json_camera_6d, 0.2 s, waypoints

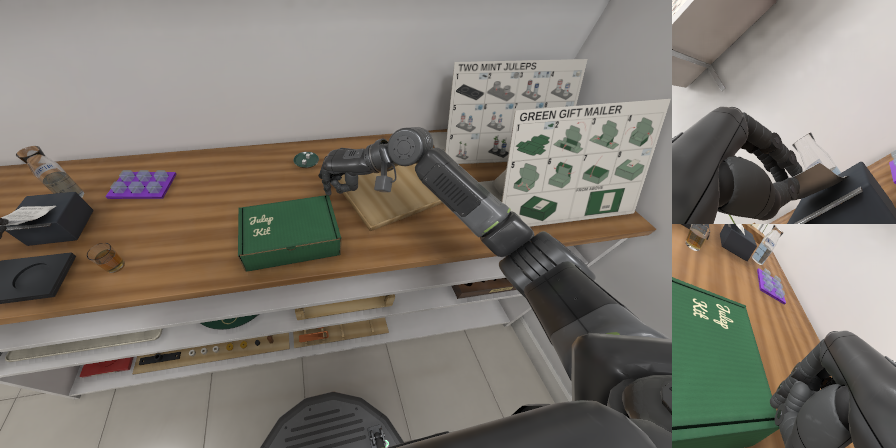R -14 -79 665, -29 53 79, -90 -44 -3, 0, tips 21 44 80, 17 48 124, 6 43 74, -10 40 66, -22 39 60. L -718 3 585, -14 -32 94, 7 94 33, 0, tips 15 -40 124, 24 -51 125, 6 -54 125, -10 -41 59, -21 -41 53. Base. Head -12 48. Camera 1385, 1 -64 -77
{"right": {"position": [-0.014, -0.079, 0.665], "rotation": [-0.336, 0.721, -0.606, -0.895, -0.445, -0.033], "gripper": 0.000, "thumb": [0.021, 0.044, 0.080], "index": [0.017, 0.048, 0.124], "middle": [0.006, 0.043, 0.074], "ring": [-0.010, 0.040, 0.066], "little": [-0.022, 0.039, 0.060]}, "left": {"position": [-0.718, 0.003, 0.585], "rotation": [0.987, -0.115, 0.112, 0.072, 0.941, 0.330], "gripper": 0.000, "thumb": [0.015, -0.040, 0.124], "index": [0.024, -0.051, 0.125], "middle": [0.006, -0.054, 0.125], "ring": [-0.010, -0.041, 0.059], "little": [-0.021, -0.041, 0.053]}, "base": [0.000, 0.000, 0.000], "head": [-0.207, 0.839]}

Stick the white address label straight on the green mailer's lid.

{"right": {"position": [-0.014, -0.079, 0.665], "rotation": [-0.337, 0.721, -0.606, -0.895, -0.444, -0.032], "gripper": 0.000, "thumb": [0.021, 0.044, 0.081], "index": [0.017, 0.048, 0.124], "middle": [0.006, 0.043, 0.075], "ring": [-0.010, 0.040, 0.066], "little": [-0.022, 0.039, 0.060]}, "left": {"position": [-0.714, 0.003, 0.548], "rotation": [0.987, -0.116, 0.111, 0.066, 0.922, 0.383], "gripper": 0.000, "thumb": [0.016, -0.045, 0.122], "index": [0.023, -0.049, 0.124], "middle": [0.006, -0.053, 0.124], "ring": [-0.010, -0.041, 0.060], "little": [-0.021, -0.041, 0.054]}, "base": [0.000, 0.000, 0.000], "head": [-0.207, 0.839]}
